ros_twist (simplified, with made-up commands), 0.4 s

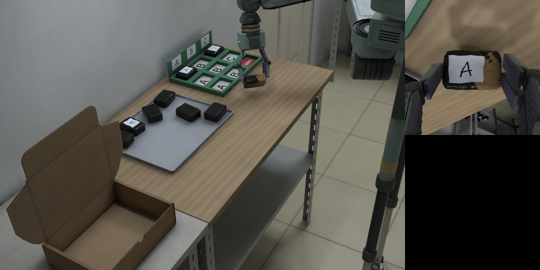R 622 -35 81, -18 22 -96, -74 -67 -1, 75. Base. Camera -66 1415 999, 43 -68 -59, -86 -50 -5

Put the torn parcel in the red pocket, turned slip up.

twist: {linear: {x: 0.135, y: -0.229, z: 0.000}, angular: {x: -0.62, y: -0.93, z: 0.98}}
gripper: {position: 0.072}
cmd_vel: {linear: {x: 0.000, y: 0.000}, angular: {z: 0.000}}
